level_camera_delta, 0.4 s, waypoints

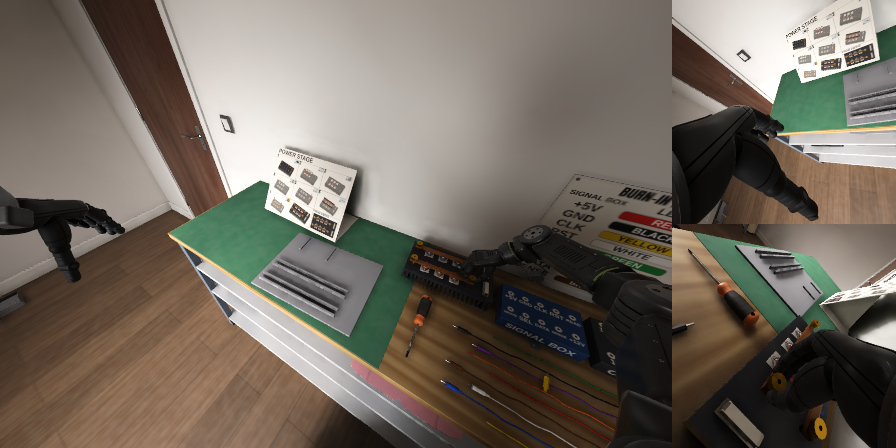R 427 582 422, 0 100 0, -94 0 34, 17, tips 12 24 105, 20 54 106, 6 53 106, -8 34 56, -18 33 50. L -377 260 241, 0 100 0, 13 0 -99, 81, tips 13 10 103, 18 -89 104, 3 -90 105, -11 -90 102, -24 -88 86. Base. Camera 664, 0 65 76, 100 0 0

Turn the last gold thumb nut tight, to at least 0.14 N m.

R500500500500500500483t501512496i499493498m499493498r500500498l500500499 L500500500500500500500 B500500500
